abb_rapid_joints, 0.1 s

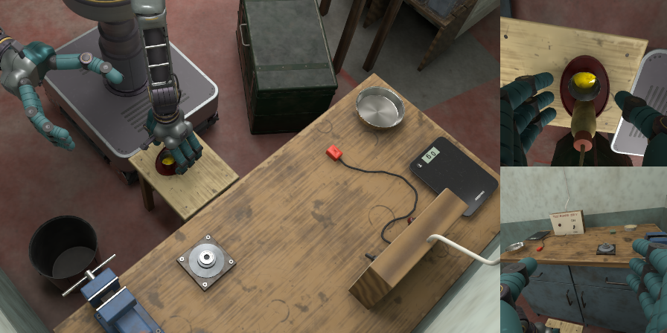R joints 75 51 8 130 98 72 -103, 531 -425 1042, 96 27 -11, 26 -96 -14, 172, tips 0 -102 232, 37 98 235, 0 98 235, -37 98 235. L joints -38 112 -20 71 13 10 38, 503 -164 492, 3 3 -100, -99 -14 -3, 112, tips 0 73 232, 37 -65 235, 0 -68 235, -37 -67 234. Torso joints 240. Camera 1295 -738 2173, -29 39 -87, 69 72 9
T_ROB_R: MoveAbsJ [75.4,50.7,8.4,130.2,97.5,72.2,-103.0], vmax, fine, tool0;
T_ROB_R: g_MoveTo 171.8;
T_ROB_R: Set_thumb [0.0,-101.8,232.2];
T_ROB_R: Set_index [36.8,98.2,234.5];
T_ROB_R: Set_middle [0.0,98.2,234.5];
T_ROB_R: Set_ring [-36.8,98.2,234.5];
T_ROB_L: MoveAbsJ [-37.6,111.7,-20.4,70.8,12.9,10.3,37.8], vmax, fine, tool0;
T_ROB_L: g_MoveTo 112.3;
T_ROB_L: Set_thumb [0.0,72.8,232.1];
T_ROB_L: Set_index [36.8,-65.5,234.9];
T_ROB_L: Set_middle [0.0,-67.8,234.9];
T_ROB_L: Set_ring [-36.8,-66.8,234.5];
Set_torso [240.1];

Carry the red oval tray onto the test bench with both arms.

T_ROB_R: MoveAbsJ [74.6,51.3,8.2,130.2,98.5,70.4,-99.1], vmax, fine, tool0;
T_ROB_R: g_MoveTo 162.6;
T_ROB_R: Set_thumb [0.0,-99.2,233.2];
T_ROB_R: Set_index [36.9,93.8,235.2];
T_ROB_R: Set_middle [0.0,93.8,235.2];
T_ROB_R: Set_ring [-36.9,93.8,235.2];
T_ROB_L: MoveAbsJ [-38.3,106.3,-19.6,76.4,12.7,10.8,37.1], vmax, fine, tool0;
T_ROB_L: g_MoveTo 143.6;
T_ROB_L: Set_thumb [0.0,91.0,232.1];
T_ROB_L: Set_index [36.9,-84.9,234.9];
T_ROB_L: Set_middle [0.0,-85.4,234.9];
T_ROB_L: Set_ring [-36.9,-84.9,234.5];
